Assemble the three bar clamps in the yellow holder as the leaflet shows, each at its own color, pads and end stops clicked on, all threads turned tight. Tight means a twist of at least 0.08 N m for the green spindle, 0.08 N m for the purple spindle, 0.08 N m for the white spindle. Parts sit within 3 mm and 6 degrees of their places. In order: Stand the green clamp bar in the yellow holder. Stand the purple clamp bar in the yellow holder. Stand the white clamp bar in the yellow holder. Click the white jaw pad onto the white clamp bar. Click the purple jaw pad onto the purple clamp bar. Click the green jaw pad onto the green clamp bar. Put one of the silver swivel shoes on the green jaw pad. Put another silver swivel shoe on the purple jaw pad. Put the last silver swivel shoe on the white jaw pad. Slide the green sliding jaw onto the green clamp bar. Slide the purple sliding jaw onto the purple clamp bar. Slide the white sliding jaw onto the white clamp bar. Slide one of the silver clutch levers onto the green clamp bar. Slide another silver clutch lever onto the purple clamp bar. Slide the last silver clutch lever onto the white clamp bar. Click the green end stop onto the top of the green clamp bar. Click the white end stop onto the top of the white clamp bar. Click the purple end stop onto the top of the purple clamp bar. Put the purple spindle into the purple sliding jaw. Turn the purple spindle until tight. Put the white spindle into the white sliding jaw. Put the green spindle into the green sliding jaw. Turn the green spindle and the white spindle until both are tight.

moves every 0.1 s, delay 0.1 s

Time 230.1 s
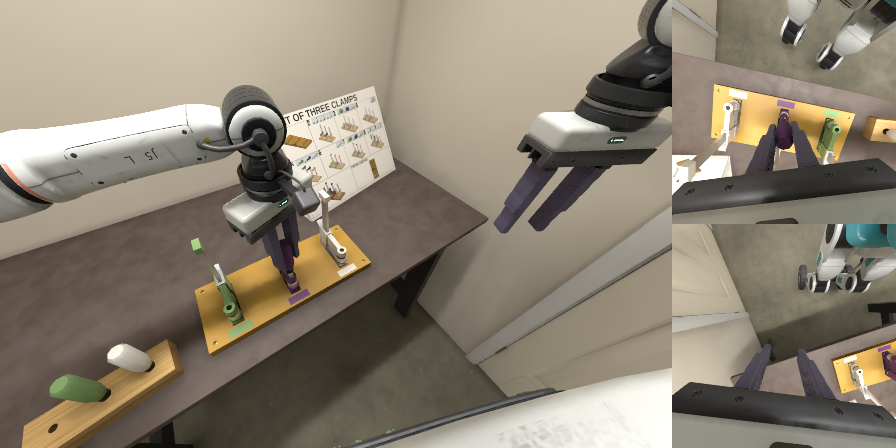C546 R574571317499600500400499491050e629531273 L475595316498600502432500426027e409532281

L500501500500557500500
L499501500499557500500
L499501500499557500500
L500501500500557500500
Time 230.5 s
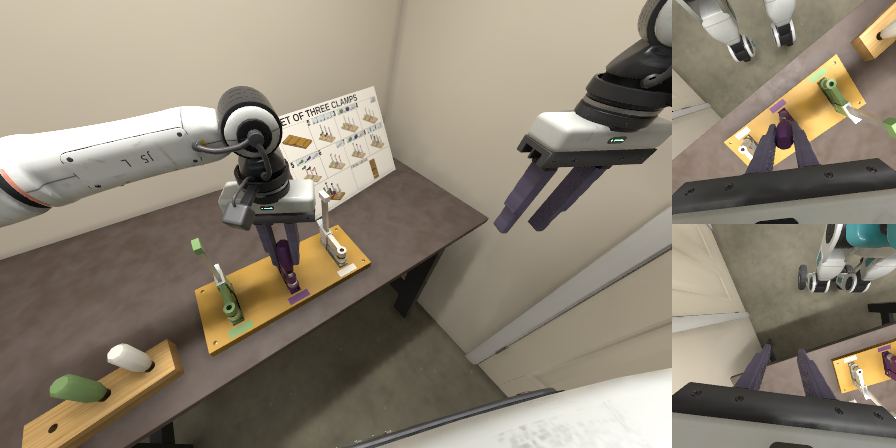C546 R574571317499600500400499491050e629531273 L475595316500600502400500504027e408534280

L500502500500555500500
L500501500500544500500
L500501500499530500500
L500501500499515500500
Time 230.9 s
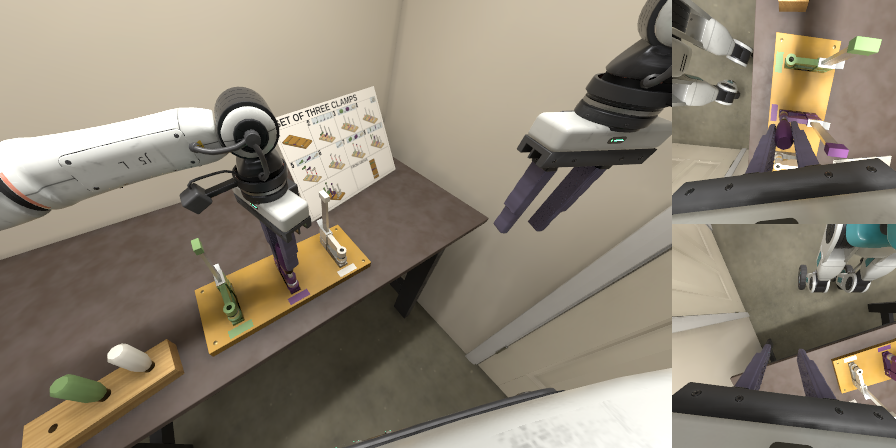C546 R574571317499600500400499491050e629531273 L475595316501600502425499567027e408535280

hold
hold
L500501500500500499512
hold
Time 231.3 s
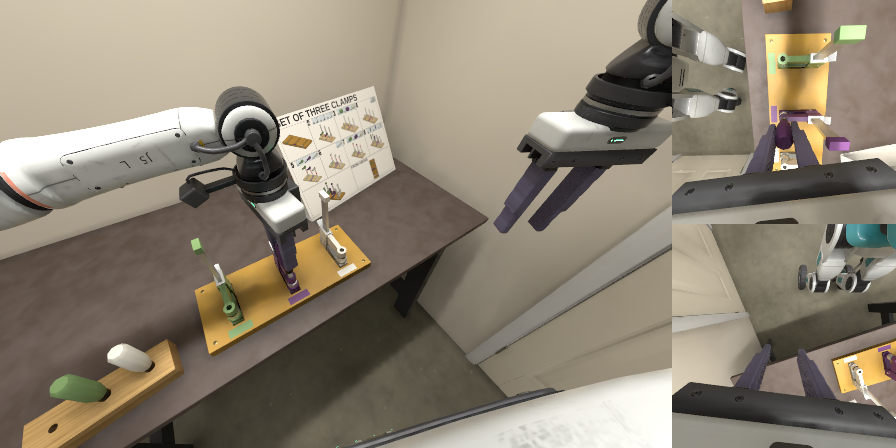C546 R574571317499600500400499491050e629531273 L475595316501600501435499576027e408535280

hold
hold
L500500500500497500500
L500500500500483500500
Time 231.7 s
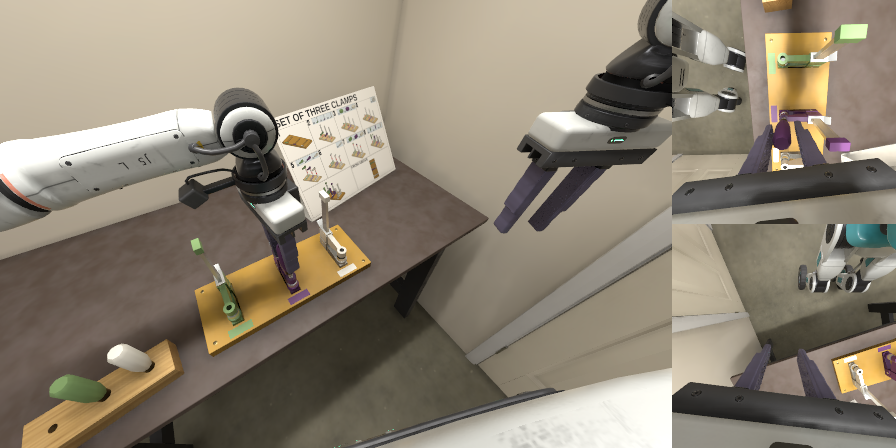C546 R574571317499600500400499491050e629531273 L475596316502600501435500576039e408535280

L500500500500468500500
L500500500500455500500e503493501
L500500500499447500500
L500499500499444500500
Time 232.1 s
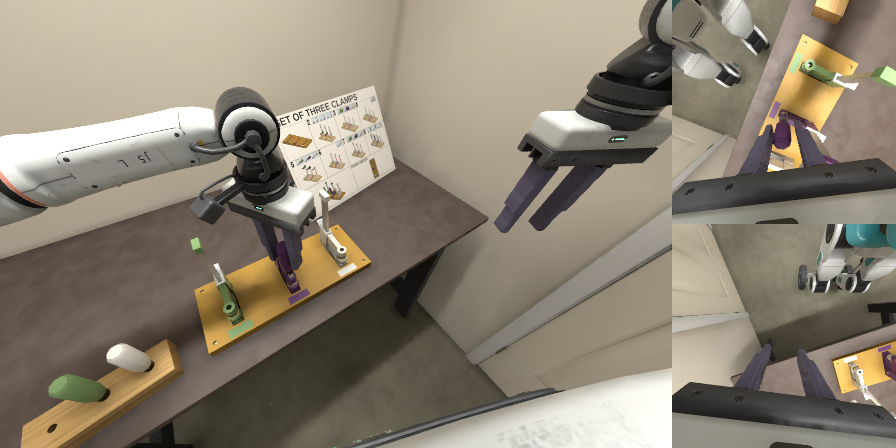C546 R574571317500600500400500491050e629530273 L475595316500600502405500530039e408533280

L501499500500443500500
L501500500500443500500
L500500500500444499500
L500500500500444499500
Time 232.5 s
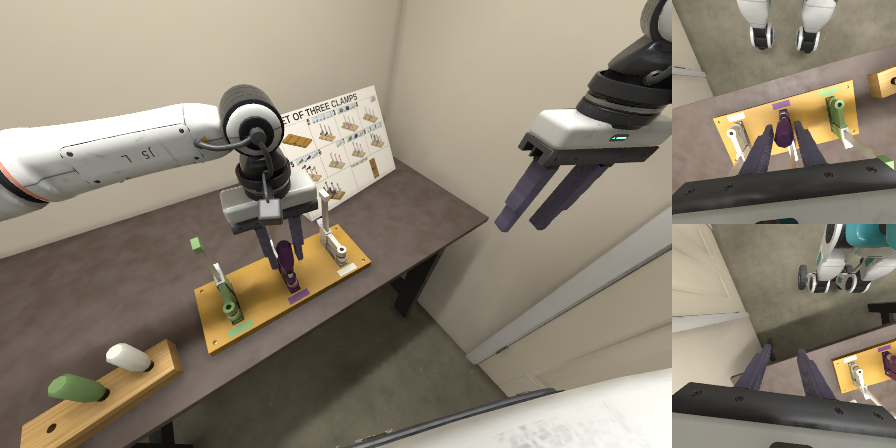C546 R574570317499600500400499491050e629530273 L475595316499600501415500447039e409532281

L500500499500443500500
L500500499500443500500
L500500500500443500500
L500500500500443499500
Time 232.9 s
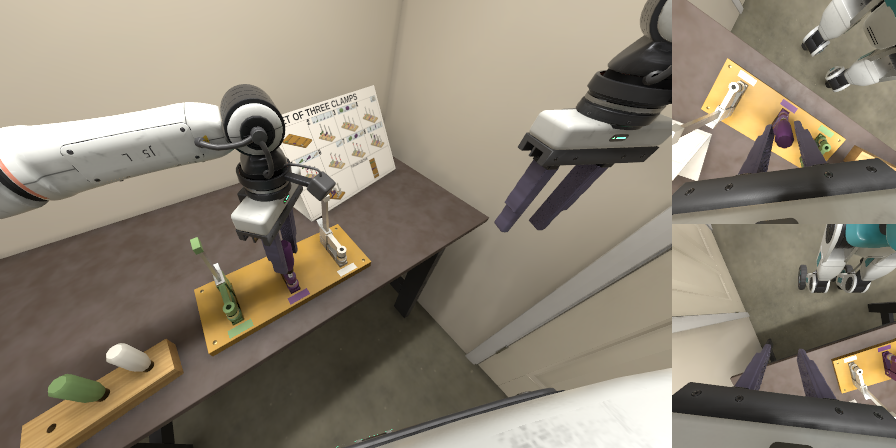C546 R574571317499600500400499491050e629530273 L475595316499600500487500401039e409531281

L500500500500444499500
L500500500500444500500
L500500501500443500500
L501500500501443500500
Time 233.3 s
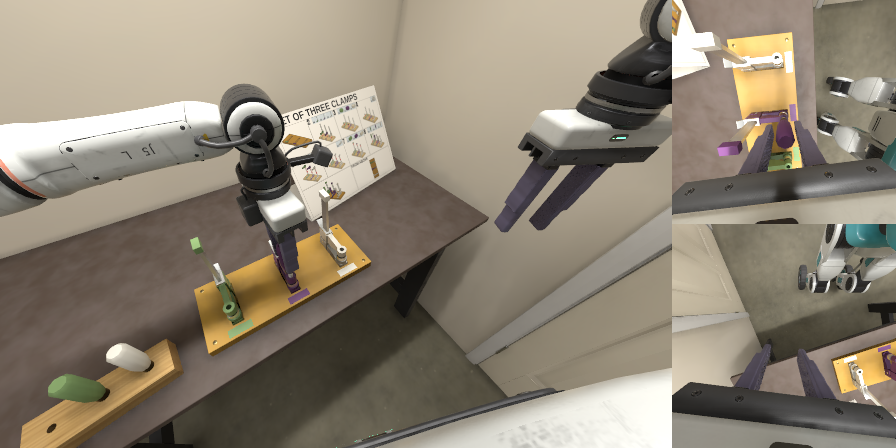C546 R574571317500600500400500491050e629530273 L475595316499600499567500426039e409531281

L500500500500443500500
L500500500500443500500
L500500500500443500500
L500500500500444500500
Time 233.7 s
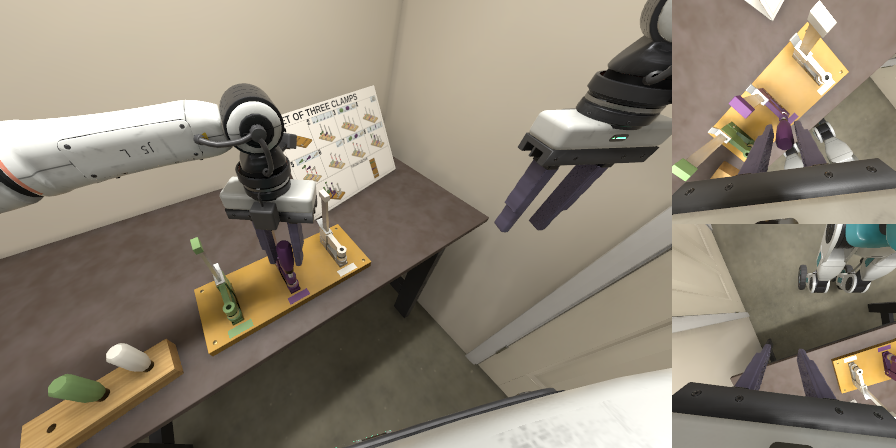C546 R574571317500600500400500491050e629530273 L475595316500600500600500505039e409530280

L500500501501444500500
L500499501501443500500
L500499500500443500500
L500500500500444500500e502491500
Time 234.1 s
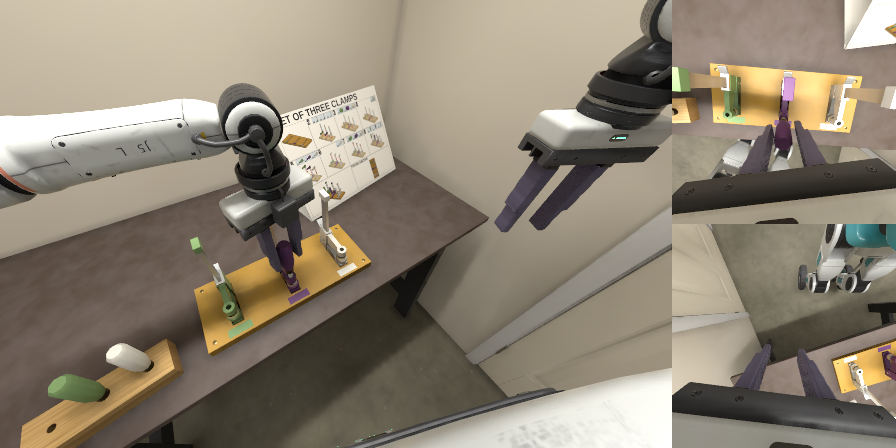C546 R574571317499600500400499491050e629530273 L475595316500600500569500572039e409528280

L500500500500446500500
L500500500500456500500
L500500500500470500461
L500500500500485500500
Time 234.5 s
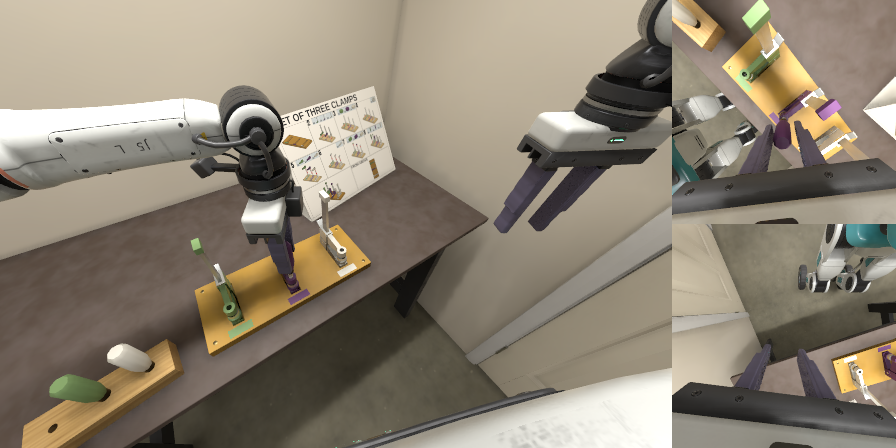C546 R574571317499600500400499491050e629531273 L475595316500600500492500600039e409526280

L500500500
hold
L500500501500500500500
hold
hold
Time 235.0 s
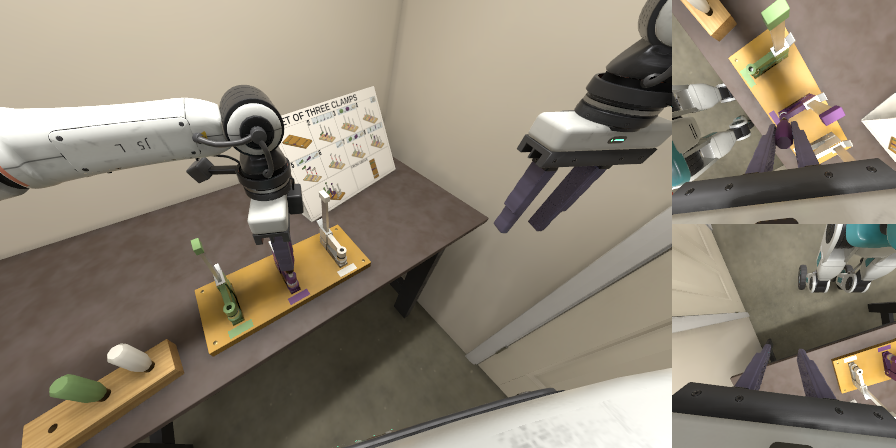C546 R574571317499600500400499491050e629531273 L475595316500600500484500599027e409526280

hold
L500500500500517500500
L500501500500534500500
L500501500500545500500
L500501500500553500500
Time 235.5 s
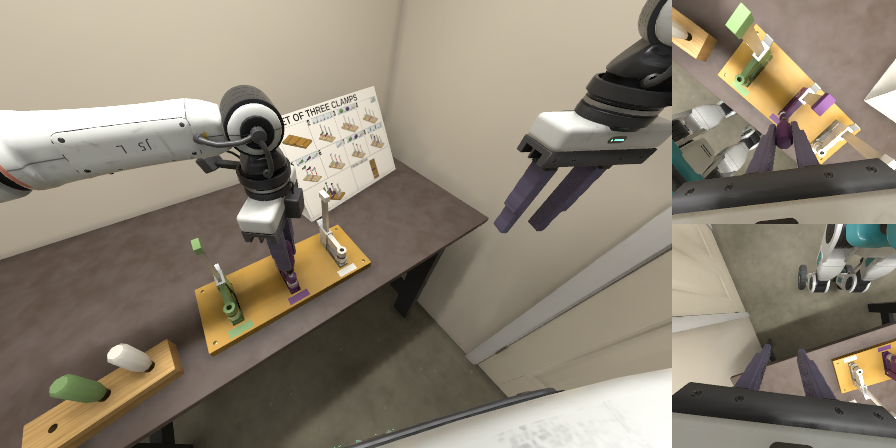C546 R574571317499600500400499491050e629531273 L475595316500600500519500598027e409526280

L500501501500556500500
L500501501500556500500
L499501501500556500500
L499501501500556500500
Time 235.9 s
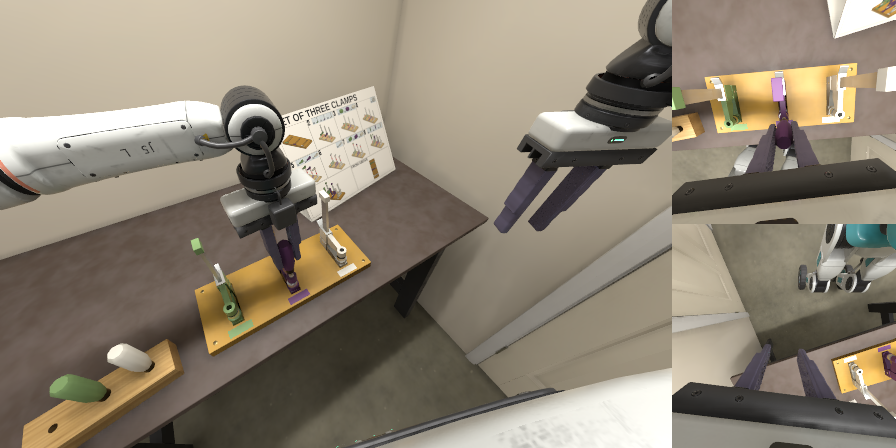C546 R574571317499600500400499491050e629531273 L475596316500600500586500551027e409529280

L500501500500556500500
L500501500500557500500
L500501500500557500500
L500501500500556499500
